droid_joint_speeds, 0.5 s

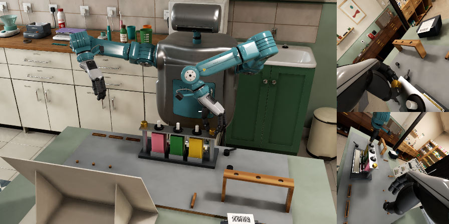R joints 142 77 -109 108 114 -72 -12, 463 -328 253, -1 1 -100, 72 70 0, 32, tips 15 23 124, 24 70 125, 6 70 125. L joints 134 12 -119 99 103 -100 149, 487 134 168, -1 0 -100, -26 -96 0, 18, tips 15 -31 124, 24 -64 125, 6 -64 125. Torso joints 243. Base. Camera 1622 247 834, -86 -21 -46, -24 97 0

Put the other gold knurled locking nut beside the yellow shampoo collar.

[0.00, 0.00, 0.00, 0.00, 0.00, 0.00, 0.00, 0.66, 0.000, 0.000, 0.000, 0.000, 0.000, 0.000, 0.000, 0.000, 0.000, 0.02, 0.10, 0.02, 0.20, -0.20, 0.12, -0.22, 0.97, 0.000, 0.000, 0.000, 0.000, 0.000, 0.000, 0.000, 0.000, 0.000, 0.000, 0.000, 0.000, 0.000]
